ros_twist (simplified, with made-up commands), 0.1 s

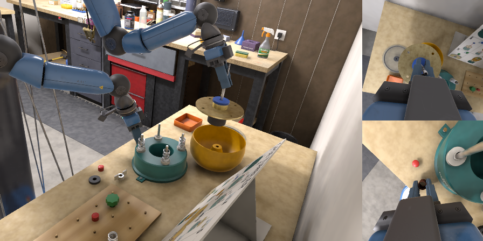R 388 219 29, 20 28 -94, 82 -57 0, 21. L 628 357 279, 49 3 -87, 7 -100 0, 10. Camera 904 -464 572, -40 79 -47, 85 51 12

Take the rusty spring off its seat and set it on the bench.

right_twist: {linear: {x: 0.000, y: 0.000, z: 0.000}, angular: {x: 0.00, y: 0.00, z: 0.00}}
right_gripper: {position: 0.042}
left_twist: {linear: {x: 0.000, y: 0.000, z: 0.000}, angular: {x: 0.00, y: 0.00, z: 0.00}}
left_gripper: {position: 0.000}
